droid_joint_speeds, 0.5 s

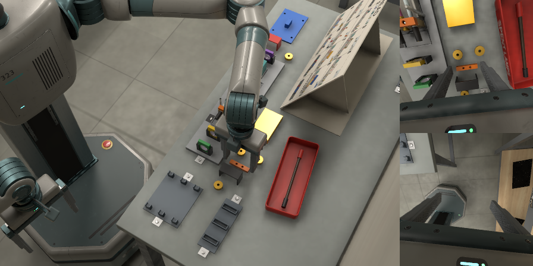R joints 97 50 -81 133 -77 98 -96, 436 -222 1024, 0 0 -100, 0 -100 0, 128. L joints 86 46 -88 102 87 -90 -22, 612 264 910, 0 0 -100, 98 21 0, 73. Torso joints 675. Base. Camera 1054 -259 2198, -39 34 -86, 72 69 -5

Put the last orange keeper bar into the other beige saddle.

[0.00, 0.00, 0.00, 0.00, 0.00, 0.00, 0.00, 0.00, -0.03, 0.00, -0.01, -0.01, -0.03, 0.02, 0.00, 0.43, 0.000, 0.000, 0.000, 0.000]
